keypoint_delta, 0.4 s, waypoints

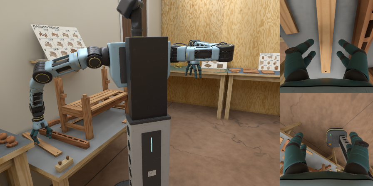R 388 237 1297, 0 100 0, 28 0 -96, 112, tips 19 -66 131, 19 66 131, -19 66 131, -19 -66 131. L -657 590 1043, 1 100 0, 59 0 81, 60, tips 18 38 131, 19 -38 131, -19 -38 131, -19 38 131. Base. Camera 648, -1 27 96, 100 3 0

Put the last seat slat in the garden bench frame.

R500500500501500500500500500t500500500i500500500m500500500r500500500 L500538500503500504497500496t501501500i500500500m500500500r500500500 B500500500
